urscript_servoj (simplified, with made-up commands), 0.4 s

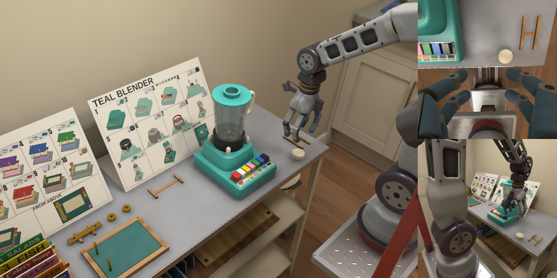R joints 2 -1 131 0 50 89, 657 -11 157, 0 0 -100, -1 -100 0, 56, tips 19 -36 147, 18 36 146, -18 36 146, -18 -36 146. Torso joints 314. Base. Camera 139 881 924, 56 -54 -63, -68 -73 2
servoj([0.0350, -0.0173, 2.2873, 0.0057, 0.8709, 1.5460])
rq_move(142)
set_thumb([0.019, -0.036, 0.147])
set_index([0.018, 0.036, 0.146])
set_middle([-0.018, 0.036, 0.146])
set_ring([-0.018, -0.036, 0.146])
set_torso([0.314])
set_base([0.000, 0.000, 0.0000])

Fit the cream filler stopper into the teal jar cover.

servoj([0.1648, 0.1351, 2.3658, 0.0019, 0.6402, 1.6298])
set_thumb([0.019, -0.035, 0.147])
set_middle([-0.018, 0.036, 0.147])
